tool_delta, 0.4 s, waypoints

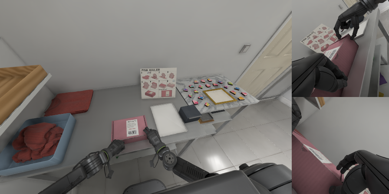R 6 606 274, -36 70 62, -36 -71 61, 36, tips 13 15 104, 20 64 105, 5 64 106, -8 34 56, -18 33 50. L -139 635 197, 15 96 23, -52 27 -81, 0, tips 12 -35 105, 18 -42 105, 3 -41 105, -11 -42 102, -23 -43 92. Base. Camera 1521, 0 71 71, 100 0 0

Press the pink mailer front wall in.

R489512525500498502499t500500501i500500500m500500500r500500500l501500501 L483462474496498510500t501497499i499502499m500501499r500500500l500499500 B500500500
